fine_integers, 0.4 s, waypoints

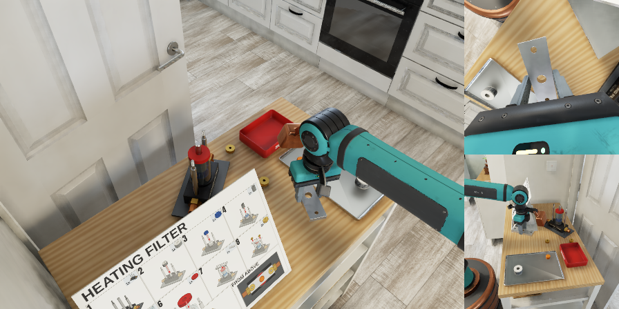R 560 87 113, 0 0 -100, 23 97 0, 44. Camera 154 507 893, 59 -30 -75, -45 -89 0
56031,8733,11349,3612,31207,-7,4377

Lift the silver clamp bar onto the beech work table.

52823,5767,2898,2172,31345,16,3003
